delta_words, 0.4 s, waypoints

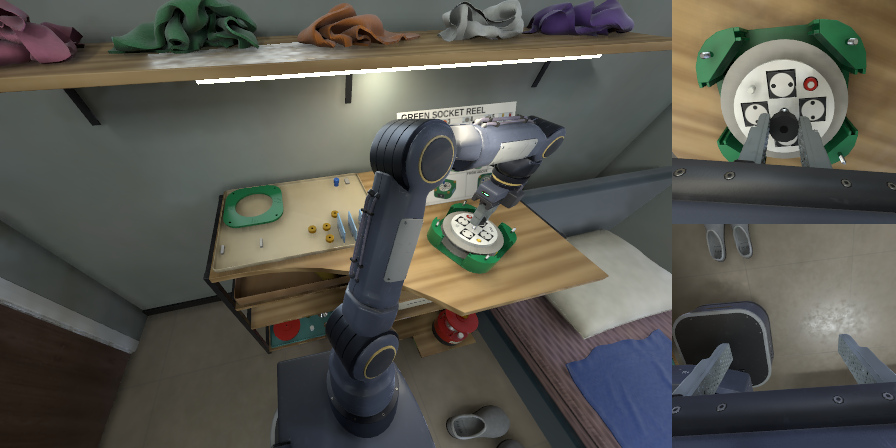R 420 468 -350, 0 100 0, 20 0 -98, 110. L 388 431 421, 1 100 0, 88 -1 48, 28. Base. Head 78 47. Camera 1309, 0 73 68, 100 0 0

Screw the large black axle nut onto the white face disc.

R right 0 tipaway 0 L down 19 close 28 B500500500 E500500
